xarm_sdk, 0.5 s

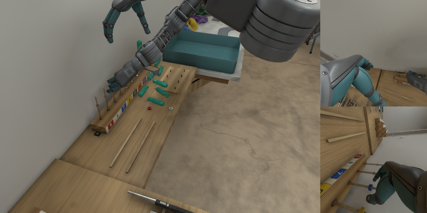R 565 -179 129, 57 -53 -63, 68 73 0, 29, tips 15 16 124, 15 77 126, 6 43 73, -10 40 65. L 514 -7 422, 0 0 -100, -100 0 0, 96, tips 15 12 123, 21 -106 124, 4 -106 125, -13 -107 122. Base. Camera 669 602 667, -30 -70 -65, -92 39 0
right.set_servo_cartesian([565.3, -179.1, 129.4, 179.8, 51.1, 136.8])
right.set_gripper_position(254)
right.move_thumb(14.7, 16.4, 124.3)
right.move_index(14.8, 76.8, 125.6)
right.move_middle(6.3, 43.4, 73.1)
right.move_ring(-9.5, 40.0, 64.9)
left.set_servo_cartesian([514.5, -6.8, 421.8, 180.0, 0.0, -90.0])
left.set_gripper_position(850)
left.move_thumb(15.1, 12.0, 123.1)
left.move_index(21.1, -105.7, 124.2)
left.move_middle(4.0, -106.3, 125.3)
left.move_ring(-12.5, -106.9, 121.6)
base.move(0.0, 0.0, 0.0)

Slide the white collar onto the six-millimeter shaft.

right.set_servo_cartesian([546.4, -165.7, 134.9, 179.7, 51.1, 136.8])
right.set_gripper_position(252)
right.move_thumb(14.7, 17.3, 124.0)
right.move_index(14.8, 77.1, 125.5)
right.move_middle(6.3, 43.5, 73.4)
right.move_ring(-9.5, 40.2, 66.1)
base.move(0.2, 0.1, 0.0)
